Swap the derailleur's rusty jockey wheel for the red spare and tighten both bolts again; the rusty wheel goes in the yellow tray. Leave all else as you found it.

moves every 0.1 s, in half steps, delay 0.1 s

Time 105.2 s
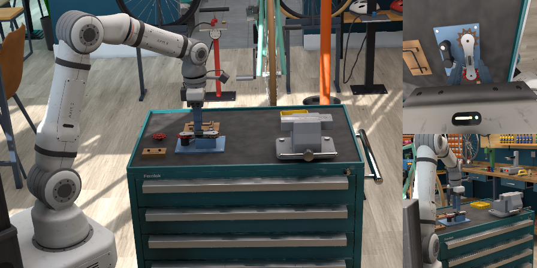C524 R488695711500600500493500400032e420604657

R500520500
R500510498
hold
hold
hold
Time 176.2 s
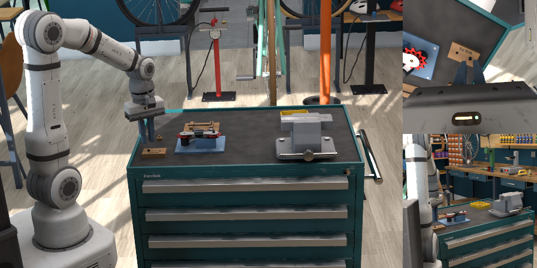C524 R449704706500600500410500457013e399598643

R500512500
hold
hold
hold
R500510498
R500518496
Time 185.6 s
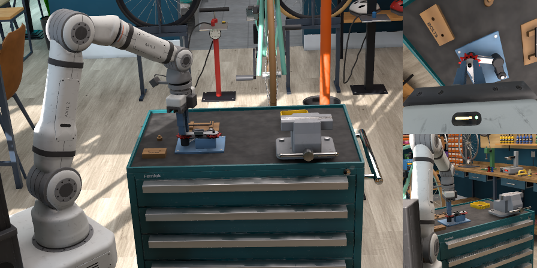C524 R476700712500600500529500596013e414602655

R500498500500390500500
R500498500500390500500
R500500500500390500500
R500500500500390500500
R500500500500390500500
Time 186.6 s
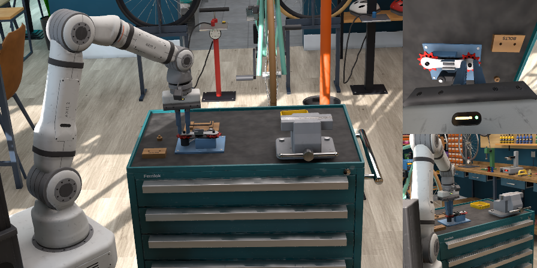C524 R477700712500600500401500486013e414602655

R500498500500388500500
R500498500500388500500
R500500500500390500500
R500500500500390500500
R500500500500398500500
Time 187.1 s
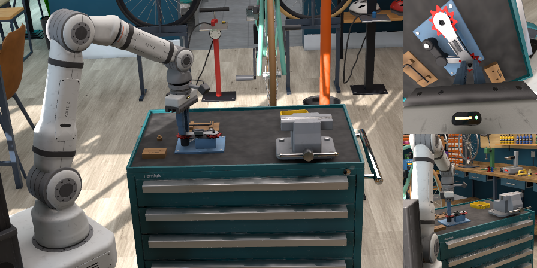C524 R477700712500600500459500409013e414602655

R500500500500434500500
hold
hold
hold
R500500500500500500487
hold
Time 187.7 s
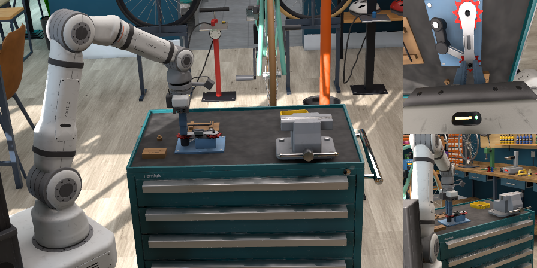C524 R477700712500600500497500400013e414602655

hold
hold
hold
hold
R500500500500524500500
R500500500500566500500
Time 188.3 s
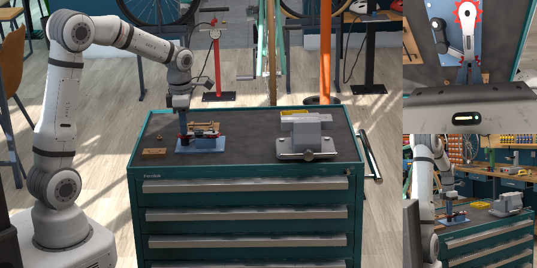C524 R477700712500600500497500400007e414602655

R500500500500598500500
R500500500500610500500
R500500500500610500500
R500500500500610500500
R500500500500610500500
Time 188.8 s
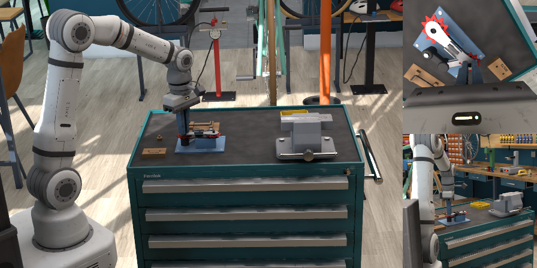C524 R477700712500600500425500433007e414602655

R500500500500610500500
R500500500500610500500
R500500500500610500500
R500500500500610500500
R500500500500610500500
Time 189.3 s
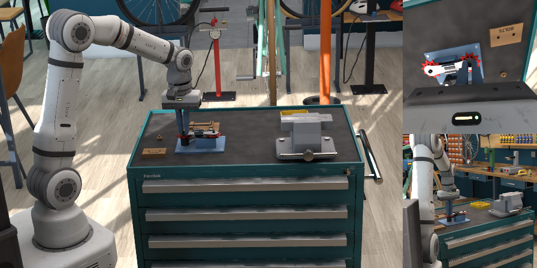C524 R477700712500600500402500517007e414602655

R500500500500612500500
R500500500500612500500
R500500500500610500500
R500500500500610500500
R500500500500610500500
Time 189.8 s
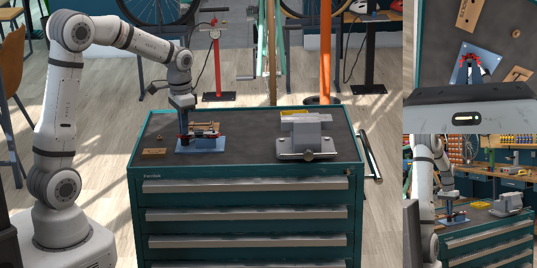C524 R476700712500600500472500596007e414602655

R500500500500610500500
R500500500502610500500
R500500500502610498500
R500500500500610500500
R500500500500610500500
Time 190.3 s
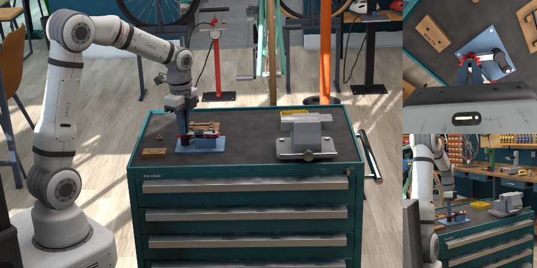C524 R476700712500600500558500581007e414602655

R500500500500610500500
R500500500500610500500
R500500500500610500500
R500500500500612500500
R500500500500588500500
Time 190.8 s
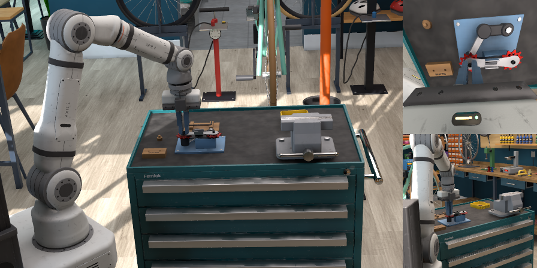C524 R477700712500600500600500495007e414602655

R500500500500544500500
hold
hold
R500500500500500500510
R500500500500500500506
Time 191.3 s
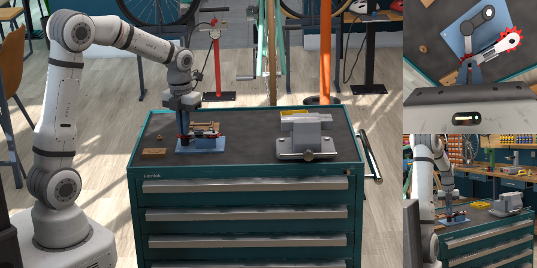C524 R477700712500600500585500447007e415602655

hold
hold
R500498500500492500500
R500498500500454500500
R500500500500414500500
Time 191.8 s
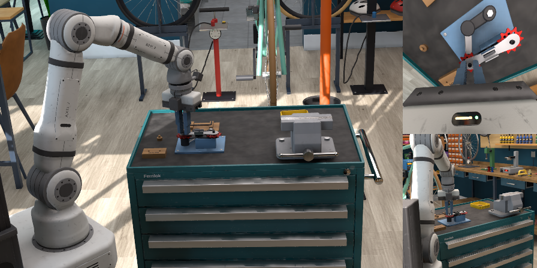C524 R477700712500600500586500449013e415602655

R500500500500394500500
R500500500500390500500
R500500500500390500500
R500500500500390500500
R500500500500390500500
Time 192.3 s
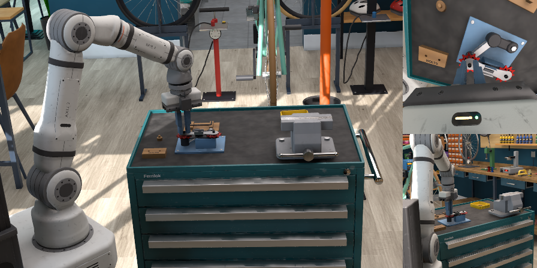C524 R477700712500600500589500545013e415602655

R498498500500390500500
R498498500500390500500
R500500500500390500500
R500500500500390500500
R500500498500390500500
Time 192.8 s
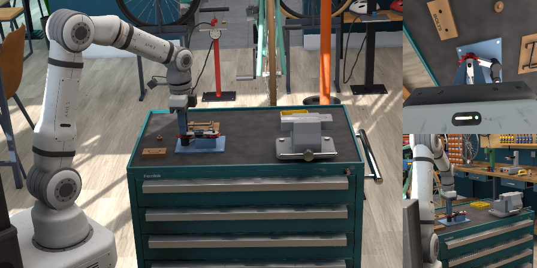C524 R476700712500600500510500599013e414602655

R500500498500390500500
R500500500498390500500
R500500502498388500500
R500500500500388500500
R500500498500390500500
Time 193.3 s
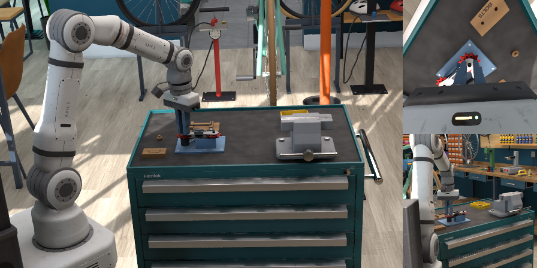C524 R476700712500600500421500561013e414602655

R500498498500390500500
R500498500500390500500
R500500500500390500500
R500500500500390500500
R500500500500390500500
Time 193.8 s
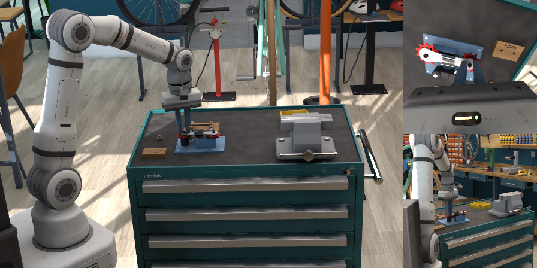C524 R476700712500600500406500466013e414602655

R500500500500390500500
R500500500500390500500
R500500500500390500500
R500500500500396500500
R500500500500434500500
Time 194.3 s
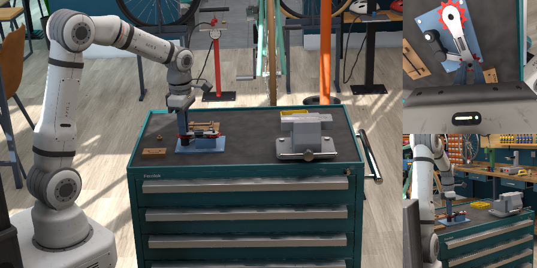C524 R476700712500600500468500405013e414602655

hold
R500498500500496500500
hold
hold
R500500500500500498487
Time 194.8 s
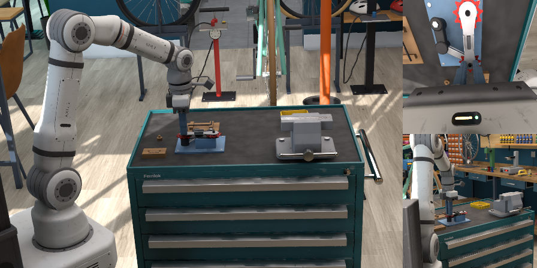C524 R477700712500600500498500400013e415602655

hold
hold
hold
R498500500500508500500
R498500500500546500500
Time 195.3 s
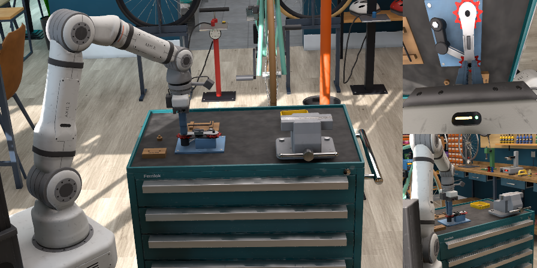C524 R477700712501600500497500400007e414602655

R498500500500586502500
R498500500500606502500
R498500500500610500500
R500500500500610500500
R500500500500610500500
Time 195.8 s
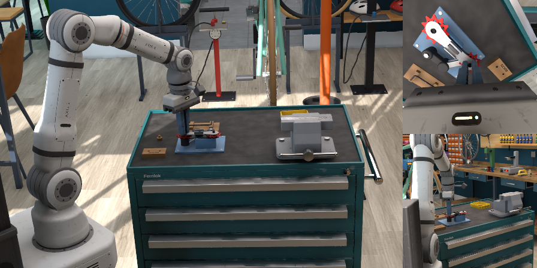C524 R477700712500600500426500433007e414602655

R500500500502610500500
R500500500502610500500
R500500500500610500500
R500500500500610500500
R500500500500610500500
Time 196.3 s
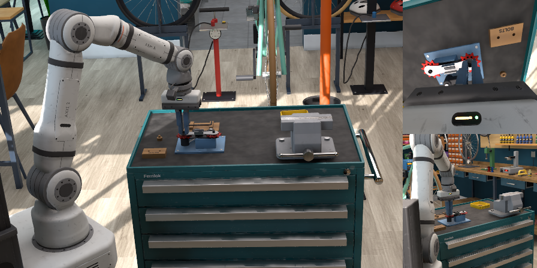C524 R476700712500600500404500527007e414602655

R500500500500612500500
R500500500500612500500
R500500500500610500500
R500500500500610500500
R500500500500610500500
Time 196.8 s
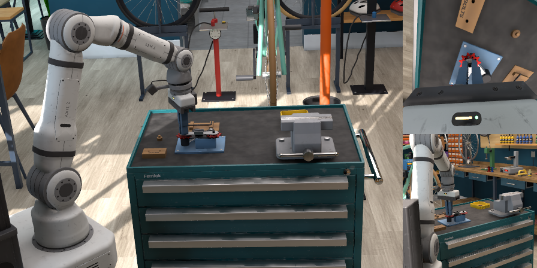C524 R476700712500600500462500593007e414602655

R500500500500610500500
R500500500500610500500
R500500500502610500500
R500500500500610498500
R500500500500610500500
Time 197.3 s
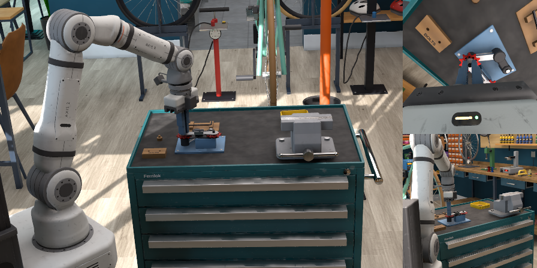C524 R476700712500600500566500575007e414602655

R500500500500610500500
R500500500500610500500
R500500500500610500500
R500500500500612500500
R500500500500604498500
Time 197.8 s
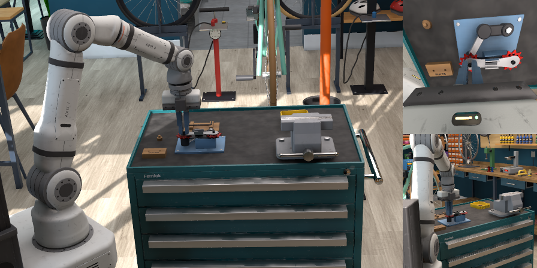C524 R477700712500600500599500485007e415602655

R500500500500566498500
hold
R500500500500504500500
hold
R500500500500500500510
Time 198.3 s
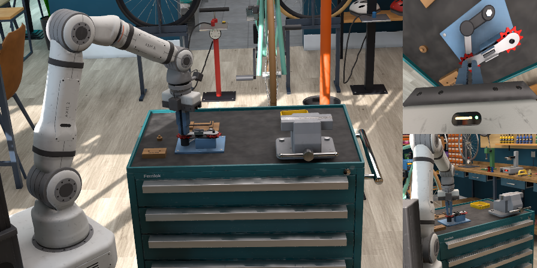C524 R477700712500600500585500447007e414602655

R500500500500500500506
hold
hold
R500500500500492500500
R500500500500454500500
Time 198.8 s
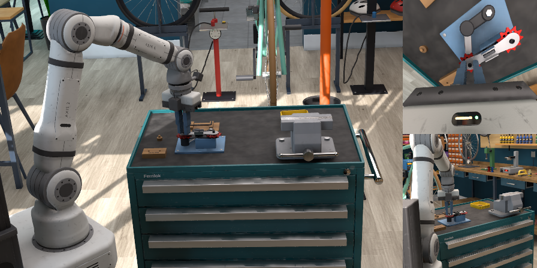C524 R477700712500600500585500447013e414602655

R500500500500414500500
R498500498500394500500
R500500498500390500500
R500500500500390500500
R500500500500390500500
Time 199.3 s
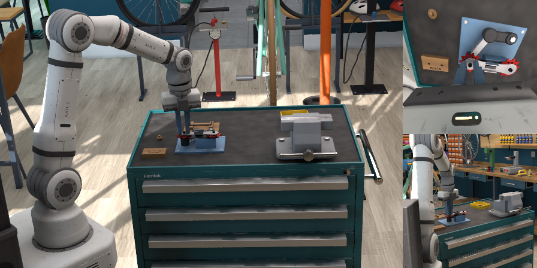C524 R476700712501600500596499526013e414602655

R500500500498390500500
R500500500498390500500
R500500500500390500500
R500500500500390502500
R500500498500390500500
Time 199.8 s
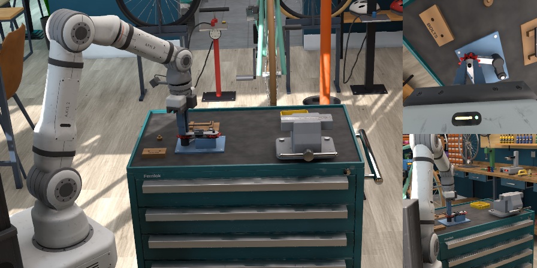C524 R476700712501600500539500592013e414602655

R500500500500390500500
R500500500500388500500
R502500500498388500500
R500500500498390500500
R500500500500390500500
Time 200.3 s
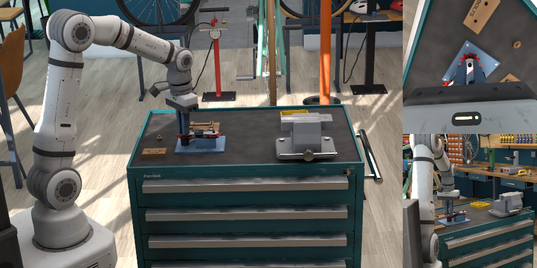C524 R477700712500600500435500576013e414602655

R500500500500390500500
R500500500500390500500
R500500500500390500500
R500500498500390500500
R500500498500390500500
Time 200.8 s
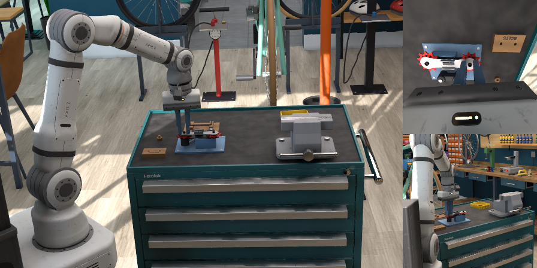C524 R477700712500600500400500496013e414602655

R500500500500390500500
R500500500500390500500
R500500500500390500500
R500500500500390500500
R500500500500396500500
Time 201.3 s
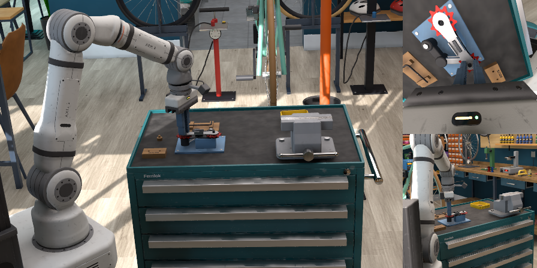C524 R477700712500600500450500413013e414602655

R500500500500434500500
R500500500500474500500
hold
hold
R498500500500502500487
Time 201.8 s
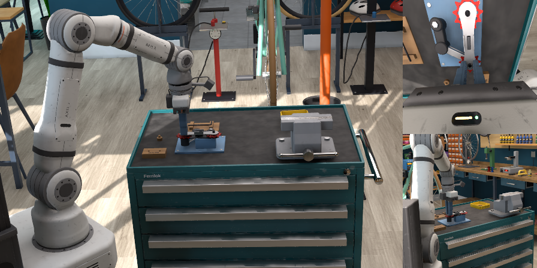C524 R477700712500600500498500400013e415602655

hold
hold
hold
hold
hold
R500500500500506500500
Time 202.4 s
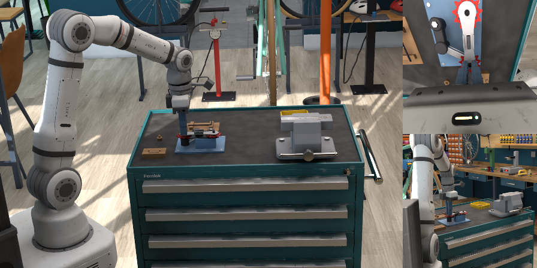C524 R476700712500600500497500400007e414602655

R500500500500544500500
R500500500500586500500
R500500500500606500500
R500500500500610500500
R500500500500610500500
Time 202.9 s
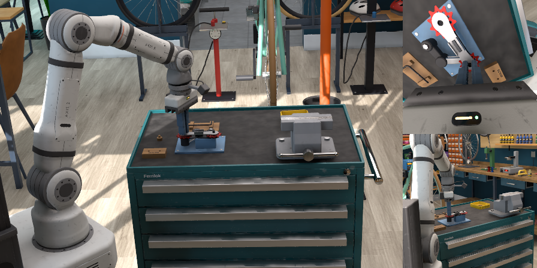C524 R476700712500600500440500420007e414602655

R500500500500610500500
R500500500500610500500
R500500500500610500500
R500500500500610500500
R500500500500612500500
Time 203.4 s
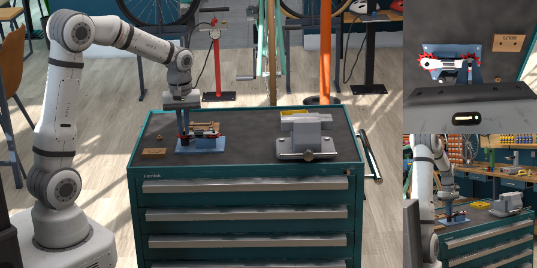C524 R476700712500600500400500497007e414602655

R500500500500612500500
R500500500500610500500
R500500500500610500500
R498500500500610500500
R498500500500610500500
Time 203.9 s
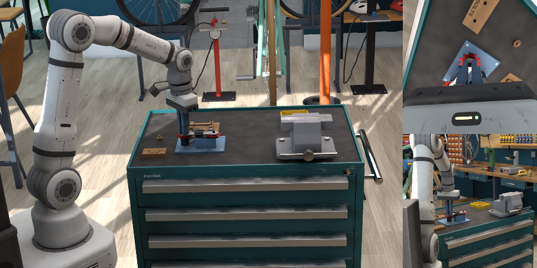C524 R477700712500600500453500588007e415602655

R498500500500612500500
R498500500500612500500
R498500500500610500500
R498500500500610500500
R498500500500610500500
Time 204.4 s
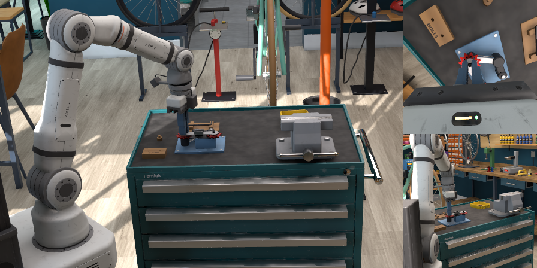C524 R477700712500600500549500587007e414602655

R498500500500610500500
R498500500500610500500
R498500500500612500500
R500500500500612500500
R500500500500610500500
